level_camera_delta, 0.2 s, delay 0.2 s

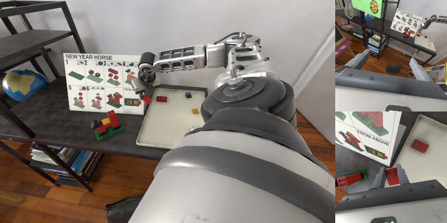R -110 396 543, -20 92 35, 86 0 51, 31. L -436 247 -303, -9 34 94, 99 -4 11, 110. Base. Head -62 43. Camera 523, 0 68 74, 100 0 0

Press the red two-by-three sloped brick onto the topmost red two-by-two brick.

R453492470500438500471 L500500500 B500500500
